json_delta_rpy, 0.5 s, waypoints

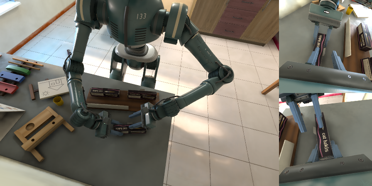R 496 70 17, -20 72 -67, 96 27 0, 35. L 456 118 56, 22 -73 -64, -96 -28 0, 42. Base. Camera 716 186 680, -57 -10 -82, -24 97 6

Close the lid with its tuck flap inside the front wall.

{"right": {"position": {"x": 0.1, "y": 0.0, "z": 0.0}, "grip": 0.29}, "left": {"position": {"x": 29.3, "y": 8.0, "z": 3.3}, "rotation": {"roll": -0.7, "pitch": 2.5, "yaw": -0.1}}, "base": {"forward": -0.1, "left": 0.0, "turn_left": 0.0}}
